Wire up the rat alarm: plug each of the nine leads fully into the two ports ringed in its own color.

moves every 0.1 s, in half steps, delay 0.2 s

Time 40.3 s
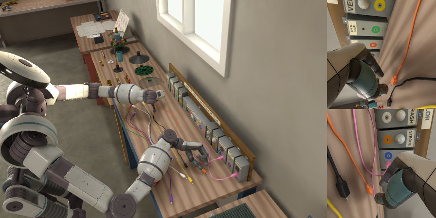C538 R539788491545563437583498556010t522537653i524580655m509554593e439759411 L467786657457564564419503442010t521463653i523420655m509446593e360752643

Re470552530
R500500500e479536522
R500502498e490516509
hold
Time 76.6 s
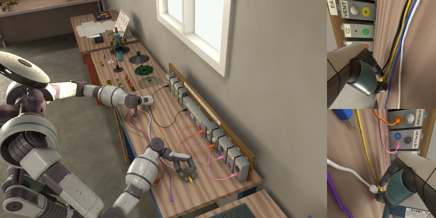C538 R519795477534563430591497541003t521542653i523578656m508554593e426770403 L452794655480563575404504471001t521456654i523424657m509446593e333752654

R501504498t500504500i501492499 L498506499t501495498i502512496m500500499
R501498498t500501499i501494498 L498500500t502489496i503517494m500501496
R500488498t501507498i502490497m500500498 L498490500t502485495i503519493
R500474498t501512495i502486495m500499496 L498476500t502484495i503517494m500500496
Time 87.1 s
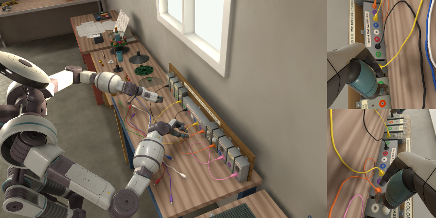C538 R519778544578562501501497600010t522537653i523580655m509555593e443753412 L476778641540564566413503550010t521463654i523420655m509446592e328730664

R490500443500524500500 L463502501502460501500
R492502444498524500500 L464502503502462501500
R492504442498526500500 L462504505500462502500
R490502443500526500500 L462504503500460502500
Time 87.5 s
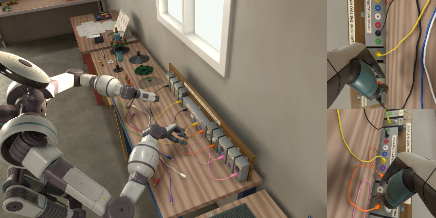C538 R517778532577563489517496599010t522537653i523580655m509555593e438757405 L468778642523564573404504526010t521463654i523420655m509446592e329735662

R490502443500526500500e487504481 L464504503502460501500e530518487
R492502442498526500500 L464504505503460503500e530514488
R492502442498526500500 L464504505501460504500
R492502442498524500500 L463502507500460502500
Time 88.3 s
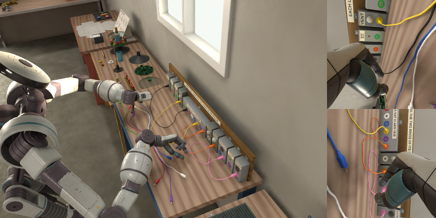C538 R512779503567563460554497584010t522537653i523580655m509555593e431760396 L448779645476564573406504466010t521463654i523420655m509446592e338743657

R494514460498518500500 L474508504501472504500e520504491
R496512466498516500500 L478508503500474502500e529464507
R498510474500512500500 L487506499500482502500e538420522
R498510484500508500500 L493506498499488502500e539400525
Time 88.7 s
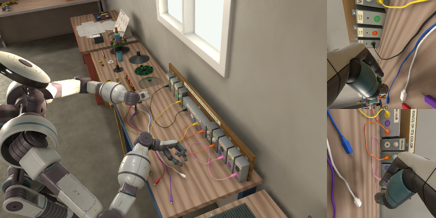C538 R510781493559563450566497575010t522537653i523580655m509555593e428761393 L441780646459564565417503445010t521463654i523420655m509446592e342746654

R500508490500506500500 L491504504498488500500e532400523
R498510492500504500500 L485504508498488500500e522426513
R498508492500504500500 L487504507498490500500e512454507
R498508490 L491504504498490500500e513470503
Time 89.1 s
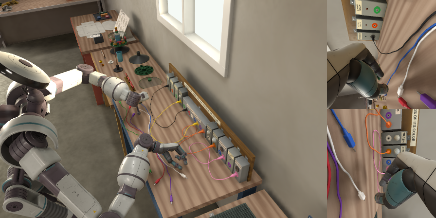C538 R510783489556563447571497571010t522537653i523580655m509555593e426762392 L438781646453563561423504437010t521463654i523420655m509446592e349727659

R498510490498504500500 L492506502498490500500e516472500
R500508490 L494504499498490500500e516466500
R501508489500504500500 L488508503500490500500e515464501
R499514486 L474520504500488500500e511468501
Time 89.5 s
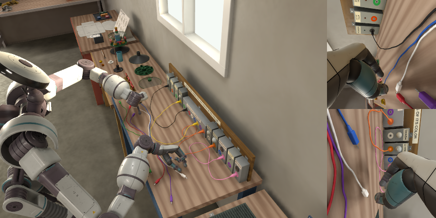C538 R509785487555563445572498569010t522537653i523580655m509555593e425763392 L436782647448564557428503431010t521463654i523420655m509446592e352719660

R497514486500502500500 L470522505500486500500e508476500
R498508492 L483512504e506488499
L496504501
R500502500
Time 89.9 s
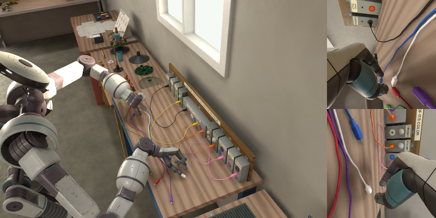C538 R509787484554563444574498568010t522537653i523580655m509555593e424763390 L431786647444563553433503426010t521463654i523420655m509446592e355712660

L502500500
hold
hold
R500498500
L500498498
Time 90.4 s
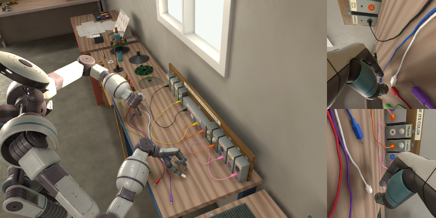C538 R509788484554563444574498568010t522537653i523580655m509555593e424763390 L430786647443563553434503425010t521463654i523420655m509446592e355712660

hold
hold
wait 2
Re487520507
Re475540514
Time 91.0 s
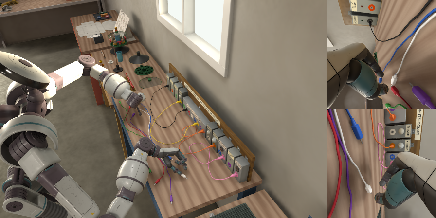C538 R509787484554563444574498568010t522537653i523580655m509555593e424763390 L430786647443563553434503425010t521463654i523420655m509446592e355712660

Re472548519
Re472546521
R500500498
hold
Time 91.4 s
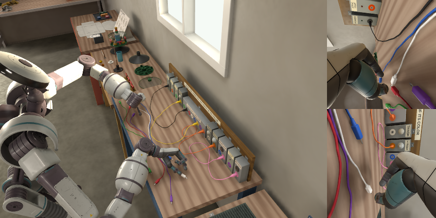C538 R509787484554563444574498568010t522537653i523580655m509555593e420769393 L430786647443563553434503425010t521463654i523420655m509446592e355712660

hold
hold
R500514500500494500500 L500514502
R500526500500488500500 L500528502500502502500
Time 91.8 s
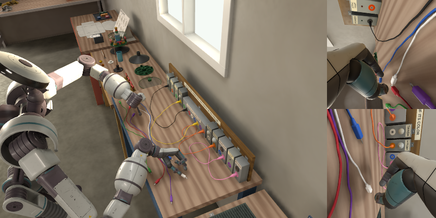C538 R509787484554563444574498568010t522537653i523580655m509555593e418773394 L430786647443563553434503425010t521463654i523420655m509446592e355712660

R500534498500488500500 L498534500
R500530498502492500500 L498530500
R500524498 L500524500
R500516500500498500500 L500514500
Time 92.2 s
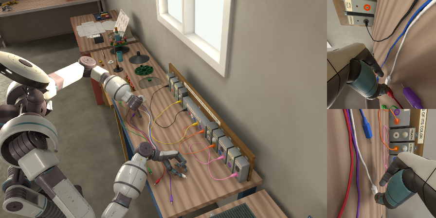C538 R509793484557563448569498573010t522537653i523580655m509555593e415772391 L430791647443563553433503425010t521463654i523420655m509446592e356714659

R500510500 L500508500
Rt500499500
R500502500
Ri500499500
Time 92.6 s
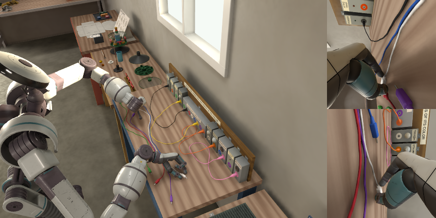C538 R509796484558563449568497574010t521538653i523580655m509555593e414773390 L430794647443563553433503425010t521463654i523420655m509446592e356716659

Rt500500501i500498500 Lt501497500i500502500
R500502502500502500500t501503501i501495500 Lt501494500i501505500
R500504502500504500500t501504500i501494500 L500506502
Rt501506500i501494500 Lt501494500i501506500
Rt501506500i501493500 L498506500t501494500i501507500
Rt500505500i501492499 Lt500494500i501507500
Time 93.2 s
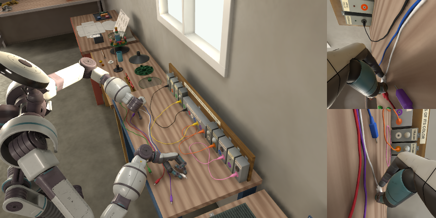C538 R509796484558563448569497572006t521539653i523577656m509555593e414773390 L431794648443563553433503426004t521458654i523422655m509446592e356716659

Rt500505500i501491499 Lt500494499i501509499
Rt500501499i501493499 Lt500498499i501507498
Rt501506498i502490497m500500499 Lt501494498i502512497m500500499
R502498500t501511496i502485495m500499496 L498500500t502489496i503517495m500500496e500492502
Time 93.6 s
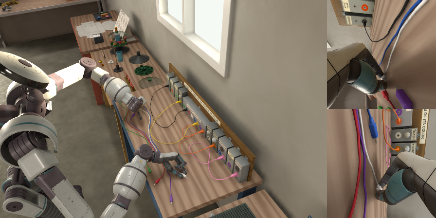C538 R509795484558563448569497572000t521544654i524574656m509555593e414773391 L431794647444563554433504426000t521454654i523424657m509446592e356716659

R500488500t502515495i503482493 L498490500t502485495i503520493e499488502
R500474500t501513496i502486495m500500496 L498474500i503518494m500500496e497486503
R500464500t501509497i501491497m500500496 L500464500t502489497i502512496m500500496e493482506
R500476498t501507498i501493498m500500496 L500476500t502493498i501507498m500500496
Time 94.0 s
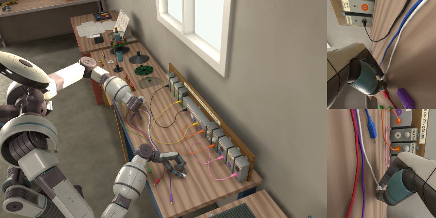C538 R509794484558563448569497572000t521544653i524571655m509554589e414773391 L431792648443563554433503426000t521454653i524427656m509446589e356715659

Rm500500496 L500492500m500500496
Rm500500496 Lt502492498m500500496
Rt502508498m500500496 Lm500500496
R500498502 L501496498
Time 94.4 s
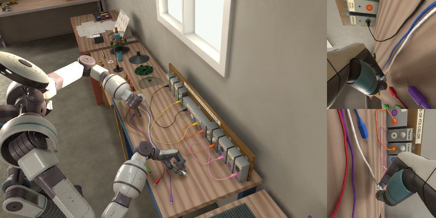C538 R509790484558563448569497572000t521544653i524572655m509554585e416772390 L430788648443563553433503426000t521455654i524427656m509446584e355712660

R501488504500498500500m500501497 L507476494500510500500m500499498
R501478506500494500500 L517458486500522500500
R504466509500488500500 L529458474500530500500
R505464513500482500500 L541470465500534500500e510476498
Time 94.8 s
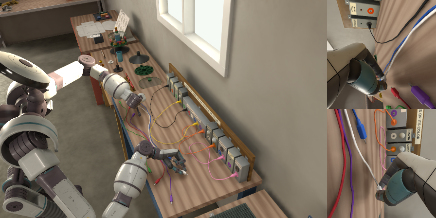C538 R510788485558563448568497573000t521544653i524572655m509555580e416772391 L432785647446563556430503429000t521455654i524427656m509445581e355711660

R512468522500478500500 L548484461500536500500e516478496
R513476530500478500500 L552494458500536500500t502490497m500500499e519486493
R515486535500480502500t502510497i502490497 L552500458500536500500t502489497i501510497e515494494
R518488539502480500500t502511497i502489497m500500499 L550500461500536498500t503487496i502511496e511492495
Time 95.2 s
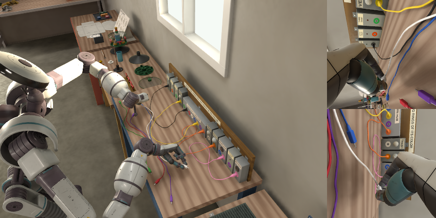C538 R512781489565563457557497582000t521544653i524572655m509555580e419767389 L441779640462562568414503450000t521455654i524427656m509445580e356706660

R516496539500478500500t502510497i502490497 L548502459498536499500t503486496i502513496e509492496
R514498540500478500500t502511497i501489497 L550500459498536500500t503485495i502514495e509494496
R516498539502478500500t502513497i501488496 L550500461500536500500t503484495i503515495e508490498
R514504540502478501500t503514496i502486495 L548504461500536498500m500499499
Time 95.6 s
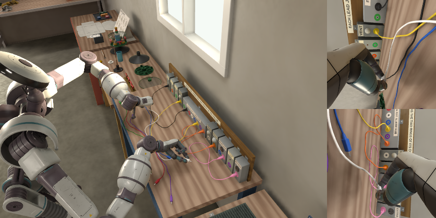C538 R515779498571563467544498590000t521544653i525572656m509555579e422764390 L453779631482562576403503474000t521454653i524427655m509445579e360705659

R516500539500478500500t503515495i503485494 L550502461498538499500
R516498539500478500500i503485495 L550500461498538499500i502516495
R516500539502478500500i502485495 L549500463498536500500e502494500
R516500539502478500500 L549502463500536500500e504488499
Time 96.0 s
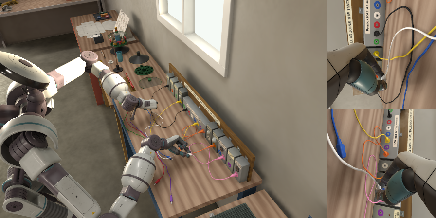C538 R519779507575563479529498596000t522545653i525572655m509555579e426762392 L466779622503562578400503501000t521454653i525427656m509444579e362703658

R518500539500478500500 L551500463500538498500e502490500
R518500539500478502500 L551500463498538499500e502492500
R516500539502478501500 L549502465498536500500e504494499
R516498541502478500500 L551500465498536499500e505494497
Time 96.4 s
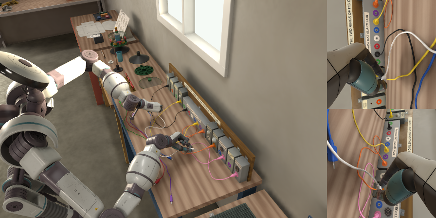C538 R523779516577563491513498599000t522545653i524572655m509555579e430759395 L477779614524562575404503528000t521454653i524427656m509444578e364701657

R518498539500478500500 L551502465498538499500e505492497
R518500539500478500500 L551502465498538500500
R518506539500478502500 L550502467498536500500
R522504538500480502500 L552500467498536499500
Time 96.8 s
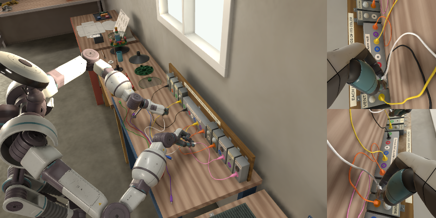C538 R526778525578563502499497600000t522545653i524572655m509555579e435755398 L488779606541562567414503550000t521454653i524427656m509444578e366700656

R525506535500480500500 L552502469498538499500
R527510533500478500500t502512497i502487496 L552502469498538500500
R531514525500478500500t502513496i502485495 L555504472498536500500e531480482
R535518518500478502500t503514496i503484495 L559508479498536500500
